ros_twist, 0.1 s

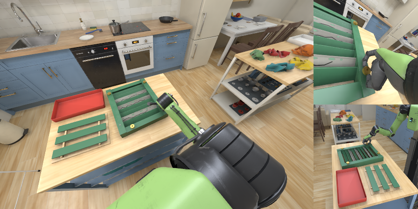R 453 -327 52, 0 0 -100, 75 -66 0, 5, tips 4 32 107, 30 61 108, 6 43 72, -10 41 64. Base. Head -35 52. Camera 111 -43 650, 51 -35 -79, -57 -82 0

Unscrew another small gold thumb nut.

twist: {linear: {x: 0.000, y: 0.000, z: 0.000}, angular: {x: 0.00, y: 0.00, z: 0.00}}
gripper: {position: 0.011}
thumb: {thumb_x: 0.029, thumb_y: -0.012, thumb_z: 0.001}
index: {index_x: -0.020, index_y: 0.023, index_z: 0.000}
middle: {middle_x: 0.000, middle_y: 0.000, middle_z: 0.000}
ring: {ring_x: 0.000, ring_y: 0.000, ring_z: 0.000}
cmd_vel: {linear: {x: 0.000, y: 0.000}, angular: {z: 0.00}}
head: {pan: 0.00, tilt: 0.00}
